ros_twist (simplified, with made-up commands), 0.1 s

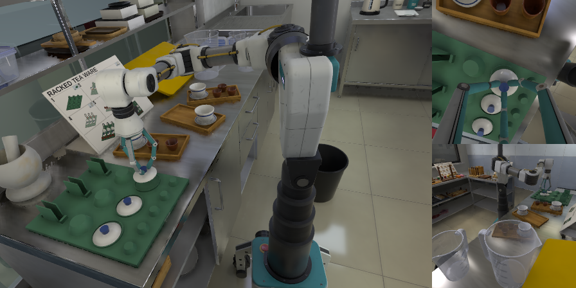R 497 11 929, 0 1 -100, -93 37 1, 18, tips 0 -15 199, 14 7 199, -13 8 199. Base. Camera 147 618 1475, 13 -80 -59, -99 -10 -9

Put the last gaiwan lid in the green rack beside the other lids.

twist: {linear: {x: 0.009, y: -0.007, z: -0.090}, angular: {x: -0.03, y: -0.06, z: 0.00}}
gripper: {position: 0.004}
thumb: {thumb_x: 0.000, thumb_y: 0.000, thumb_z: 0.000}
index: {index_x: 0.000, index_y: 0.000, index_z: 0.000}
middle: {middle_x: 0.000, middle_y: 0.000, middle_z: 0.000}
cmd_vel: {linear: {x: 0.000, y: 0.000}, angular: {z: 0.00}}
